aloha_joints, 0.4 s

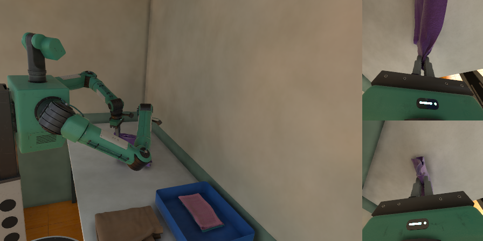R joints 56 18 -53 95 -127 102 105, 630 -45 234, 16 15 -98, -73 -65 -22, 9. L joints 93 28 -104 116 77 -85 40, 506 93 233, 16 14 -98, -74 -64 -21, 8. Torso joints 743. Base. Camera -173 -1333 889, 61 73 -32, 79 -61 11
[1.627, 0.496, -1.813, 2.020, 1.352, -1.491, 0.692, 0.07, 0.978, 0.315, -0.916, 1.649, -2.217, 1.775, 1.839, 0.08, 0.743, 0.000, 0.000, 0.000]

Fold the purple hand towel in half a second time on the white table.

[1.692, 0.469, -1.737, 2.062, 1.479, -1.551, 0.736, 0.05, 1.149, 0.428, -1.045, 1.743, -1.995, 1.770, 1.958, 0.04, 0.744, 0.000, 0.000, 0.000]
